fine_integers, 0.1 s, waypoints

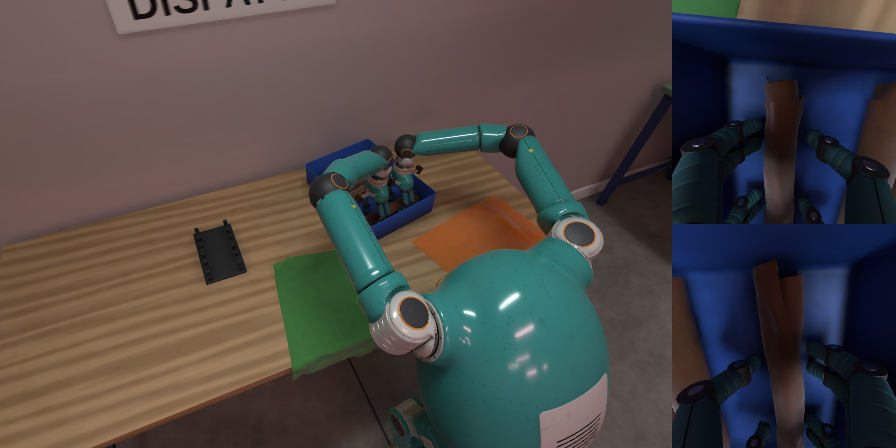R 568 -98 28, 2 -1 -100, -99 -15 -2, 49, tips 0 -34 145, 12 32 146, -12 32 147. L 552 3 30, 2 0 -100, 99 16 2, 48, tips 0 33 146, 12 -32 146, -12 -32 147. Base. Camera -237 540 977, 62 -31 -72, -44 -90 1
56825,-9817,2826,-23815,20391,-329,4912,0,-3394,14510,1151,3213,14634,-1152,3241,14674,55207,263,2952,20239,23862,158,4810,0,3337,14558,1151,-3161,14637,-1151,-3205,14661,0,0,0

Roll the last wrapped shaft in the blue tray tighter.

56771,-9749,4048,-23677,19688,-897,4861,0,-3363,14505,1152,3185,14632,-1152,3230,14681,55157,324,4208,19587,23881,905,4773,0,3311,14556,1151,-3150,14644,-1152,-3194,14667,21,-29,2
